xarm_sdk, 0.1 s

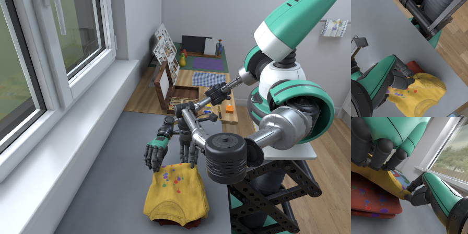R 476 175 85, 7 70 -71, 18 69 70, 2, tips 15 37 125, 21 53 126, 9 54 128, -13 47 122, -28 49 109. L 335 175 126, -8 69 -72, 19 72 67, 0, tips 14 -36 125, 21 -51 126, 5 -51 126, -13 -47 122, -28 -49 110. Base. Camera 356 834 783, 7 -83 -56, -99 -11 4
right.set_servo_cartesian([475.8, 174.6, 85.3, 135.6, -4.7, 169.8])
right.set_gripper_position(13)
right.move_thumb(14.6, 36.7, 124.9)
right.move_index(21.1, 52.6, 126.2)
right.move_middle(8.8, 53.8, 128.2)
right.move_ring(-12.7, 46.6, 121.8)
right.move_little(-27.8, 48.7, 109.3)
left.set_servo_cartesian([334.6, 175.5, 126.2, 137.1, -10.8, 175.1])
left.set_gripper_position(4)
left.move_thumb(14.2, -35.9, 124.5)
left.move_index(20.6, -51.3, 125.9)
left.move_middle(5.1, -51.2, 126.2)
left.move_ring(-12.8, -47.5, 122.1)
left.move_little(-27.8, -49.0, 109.5)
base.move(0.0, 0.0, 0.0)

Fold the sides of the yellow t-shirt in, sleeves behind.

right.set_servo_cartesian([480.1, 178.9, 93.6, 136.5, -10.3, 167.8])
right.set_gripper_position(0)
right.move_thumb(19.8, 73.2, 106.2)
right.move_index(18.9, 29.2, 114.8)
right.move_middle(4.5, 39.3, 119.6)
right.move_ring(-12.7, 47.3, 121.8)
right.move_little(-27.7, 48.7, 109.3)
left.set_servo_cartesian([345.7, 185.8, 145.7, 137.7, -15.1, 171.6])
left.set_gripper_position(0)
left.move_thumb(19.3, -72.6, 106.7)
left.move_index(19.0, -29.6, 115.9)
left.move_middle(5.0, -39.5, 119.8)
left.move_ring(-12.8, -47.4, 121.9)
left.move_little(-27.7, -49.0, 109.5)
base.move(-0.2, 0.0, 0.0)
